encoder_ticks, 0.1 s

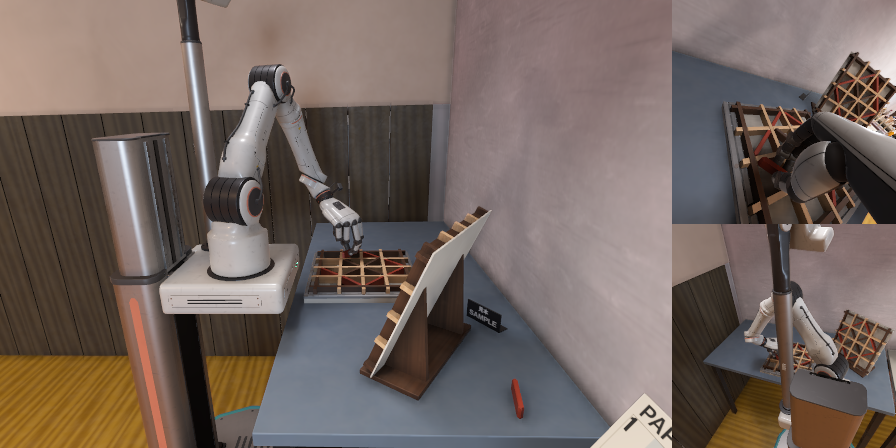R joints -73 32 112 -63 73 127, 338 393 65, 9 -1 -100, 72 -69 7, 5, tips 22 53 176, 34 80 178, 9 79 178, -15 61 79, -31 59 72. Torso joints 576. Base. Camera 355 -892 554, -5 95 -29, 100 4 -3
1219,2415,3323,1327,2883,3496,5,22,53,176,34,80,178,9,79,178,-15,61,79,-31,59,72,576,0,0,2048

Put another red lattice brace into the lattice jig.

1225,2433,3299,1339,2900,3457,0,24,71,170,31,72,175,8,69,174,-15,62,79,-31,59,72,576,0,0,2048
